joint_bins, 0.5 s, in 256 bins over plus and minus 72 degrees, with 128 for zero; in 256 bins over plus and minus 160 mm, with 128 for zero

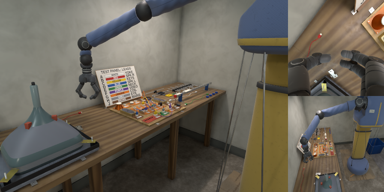R joints 39 78 -67 61 -60 2 -68, 523 -966 856, 1 -4 -100, -76 65 -3, 24, tips 0 -25 158, 15 22 160, -15 22 159. Torso joints 921. Base. Camera 960 195 1232, -59 -75 -29, -78 62 0

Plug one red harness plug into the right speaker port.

128 127 128 127 128 128 126 41 128 128 129 128 129 129 128 129 128 128 128 128 128
